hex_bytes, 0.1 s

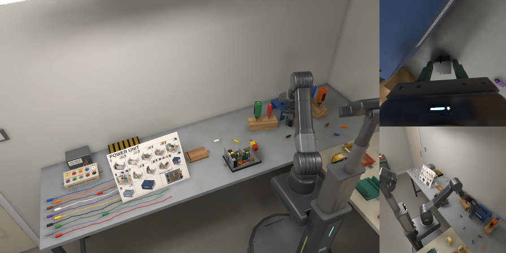R 592 1451 1569, 0 100 -1, 92 0 -40, 51. Base. Camera 1470, -5 67 74, 100 8 0

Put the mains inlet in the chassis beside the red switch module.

8038048027E68057E3E71800800800
